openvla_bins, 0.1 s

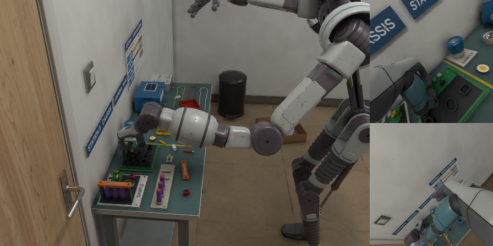R 74 -463 1583, -53 80 -30, -62 -12 78, 119, tips 21 -14 152, 30 130 154, 6 130 155. L -226 129 1656, 1 86 52, 92 19 -34, 3, tips 27 -40 132, 27 -74 136, 9 -54 87. Base. Camera 1807, -1 -85 -52

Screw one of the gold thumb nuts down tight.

128 128 128 128 128 128 255 128 128 128 128 128 128 128 128 128 128 128 127 127 104 113 14 128 131 128 128 126 128 128 128 128 128 128 128
